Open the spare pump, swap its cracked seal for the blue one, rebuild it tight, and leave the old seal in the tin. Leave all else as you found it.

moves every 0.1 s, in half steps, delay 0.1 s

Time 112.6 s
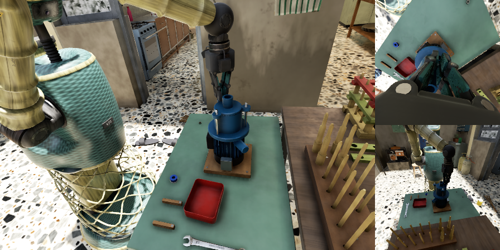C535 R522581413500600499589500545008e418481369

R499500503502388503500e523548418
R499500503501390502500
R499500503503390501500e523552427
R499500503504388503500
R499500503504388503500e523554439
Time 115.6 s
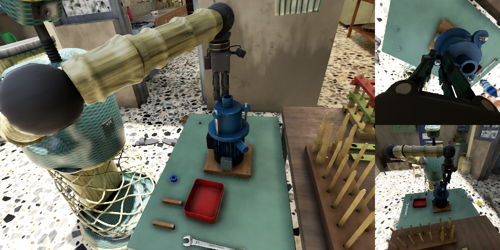C535 R522581412500600499483499401018e438530326

R500498500499598498500e487466510
R500498500499606498500
R500498500500608500500e484458516
R500498500500610500500e484460516
R500500500500610500500
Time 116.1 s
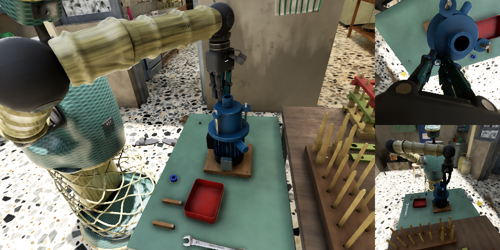C535 R522581412500600500409499459018e434520330

R498498501499608498500e484456520
R499498503499608498500
R500500500500606500500e483456528
R500498500500608500500e483456530
R500498500500610500500
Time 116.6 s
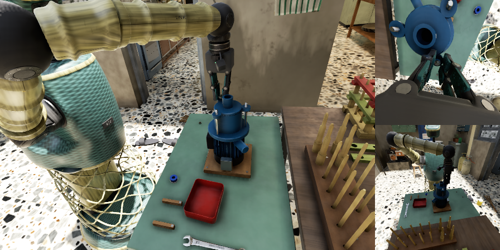C535 R522581413500600500417500556018e430507337

R500498500500608500500e482452538
R499498503498608501500
R500500500498608501500e481452545
R500498500499610498500e480454546
R500498500499608498500
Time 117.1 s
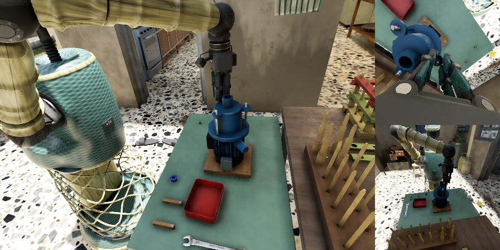C535 R522581413500600500504500600018e424494349

R498498501500608500500e480454559
R499498503498608501500
R500500500497608499500e482458565
R500498500499608498500
R500498500500608500500
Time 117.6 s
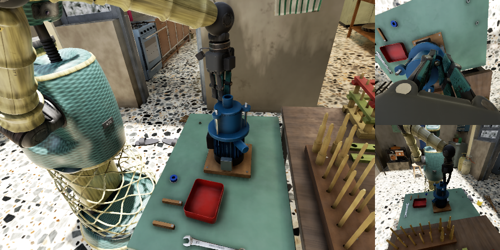C535 R522581413500600500588500548018e419482366

R500498500500608500500e483466580
R501500502499606498500
R500500500497602499482e486476581
R498498501498568501500
R500500500500528500500
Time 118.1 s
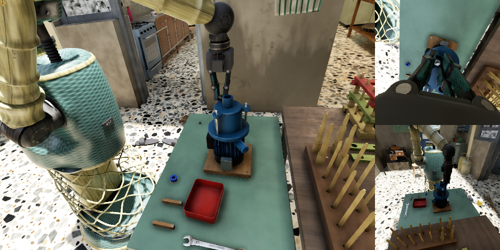C535 R522581413500600499592500462009e415475386

R500500500502486499500
R500500500500452500500
R500500500500422500500e512518436
R498500501500400500500
R500500500503392501500e517534412
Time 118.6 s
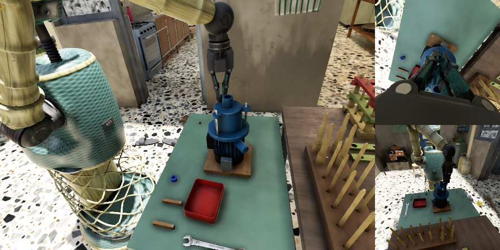C535 R522581413500600499599500511008e417478376

R501500502501390502500e522542412
R501500502501390502500
R499500503503390501500e521546422
R499500503503392501500
R499500503503390501500e522550433
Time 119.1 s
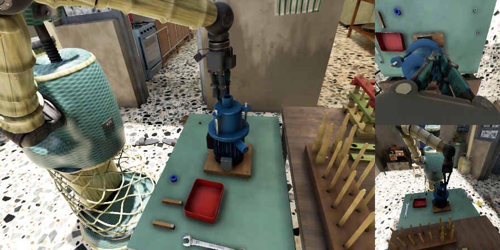C535 R522581413500600499542501591008e422489355

R501500502501390502500
R501500502502390503500e525554442
R501500502502392503500
R500500500503392501500e520556450
R499500503503390501500
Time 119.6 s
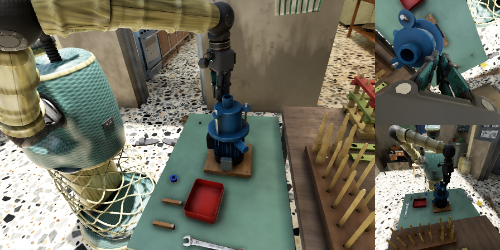C535 R522580412500600499444501583008e428502341

R501500502503390501500e520554459
R499500503503392501500
R501500502503390501500e518550467
R501500502503388501500e519552469
R500500500503390501500e519552473
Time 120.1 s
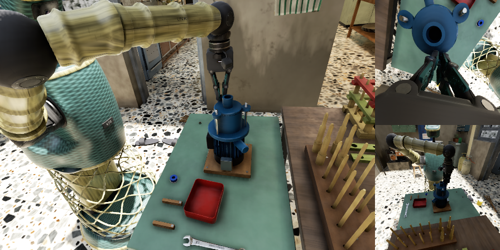C535 R522580412500600499400500494008e433516332

R501500502501390502500
R501500502501390502500e519548480
R501500502503392501500
R500500500503396501500e515544482
R500500500502396499500
